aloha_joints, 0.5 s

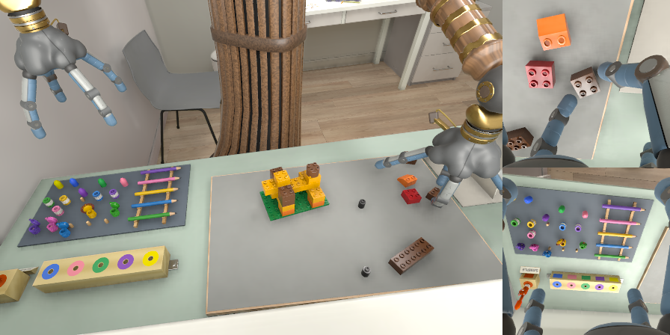R joints 36 43 -88 100 43 -98 -30, 585 -39 269, 0 0 -100, 0 100 0, 195, tips 0 -110 179, 109 0 179, 0 109 179, -109 0 179. L joints -54 -38 81 73 38 -74 -38, 219 746 48, -5 -1 -100, -100 -1 5, 46, tips 0 33 179, 146 0 158, 0 -32 179, -146 0 157. Torso joints 612. Base. Camera 807 642 595, -55 -45 -71, -56 82 -9
[-0.942, -0.667, 1.406, 1.282, 0.670, -1.286, -0.667, 0.23, 0.000, 0.033, 0.179, 0.146, 0.000, 0.158, 0.000, -0.032, 0.179, -0.146, 0.000, 0.157, 0.620, 0.746, -1.540, 1.744, 0.755, -1.717, -0.524, 1.00, 0.000, -0.110, 0.179, 0.109, 0.000, 0.179, 0.000, 0.109, 0.179, -0.109, 0.000, 0.179, 0.612, 0.000, 0.000, 0.000]

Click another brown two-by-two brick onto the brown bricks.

[-0.952, -0.660, 1.407, 1.256, 0.667, -1.264, -0.671, 0.13, 0.000, 0.022, 0.178, 0.145, 0.000, 0.158, 0.000, -0.021, 0.178, -0.146, 0.000, 0.158, 0.621, 0.746, -1.541, 1.744, 0.755, -1.717, -0.524, 1.00, 0.000, -0.110, 0.179, 0.109, 0.000, 0.179, 0.000, 0.109, 0.179, -0.109, 0.000, 0.179, 0.612, 0.000, 0.000, 0.000]
